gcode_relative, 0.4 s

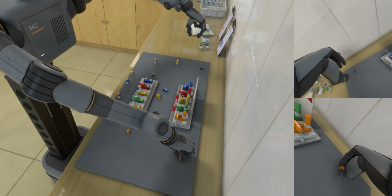R 735 -90 35, 0 0 -100, 91 42 0, 10, tips 17 32 124, 24 58 125, 6 59 125, -13 40 66. L 607 503 250, 0 0 -100, -98 -21 0, 30, tips 17 -24 123, 26 -70 125, 6 -70 125, -13 -40 67. Base. Camera 786 -546 755, -29 66 -69, 92 40 0

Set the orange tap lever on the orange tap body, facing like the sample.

T1 G91 G1 X-61.6 Y30.7 Z32.6 A-0.2 B0.4 C-0.6 S0.0
T1 M100 (thumb) 0.1 5.1 -1.7
T1 M100 (index) -1.0 -3.2 -0.9
T1 M100 (middle) 0.0 -3.5 -1.6
T1 M100 (ring) 0.0 0.1 -4.4
T2 G91 G1 X0.0 Y0.0 Z0.0 A0.0 B0.0 C0.0 S30.1
